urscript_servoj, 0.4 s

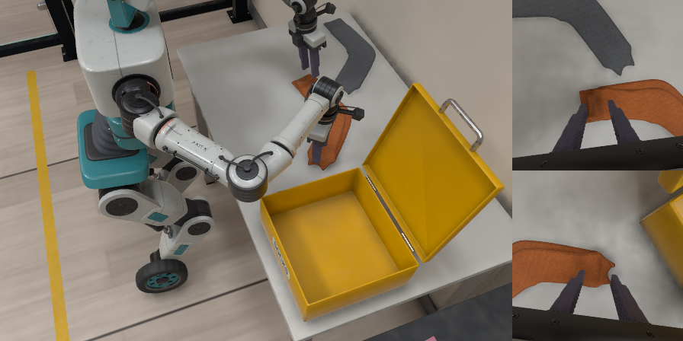R joints 83 53 -77 93 -93 91 -103, 512 -286 47, 7 8 -99, -62 -78 -10, 52. L joints 105 6 -109 63 -75 74 -109, 591 24 68, 16 -4 -99, 30 -95 9, 42. Torso joints 262. Base. Camera 110 -1053 1107, 16 57 -81, 96 -27 0
servoj([1.4522, 0.9287, -1.3509, 1.6185, -1.6169, 1.5954, -1.7909]) # right
rq_move(151) # right
servoj([1.8277, 0.1131, -1.9071, 1.0918, -1.3052, 1.2993, -1.8963]) # left
rq_move(171) # left
set_torso([0.262])
set_base([0.000, 0.000, 0.0000])

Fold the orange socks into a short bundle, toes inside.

servoj([1.4239, 0.9304, -1.3597, 1.6227, -1.6345, 1.5657, -1.7902]) # right
servoj([1.8277, 0.1122, -1.9068, 1.0911, -1.3052, 1.3000, -1.8962]) # left
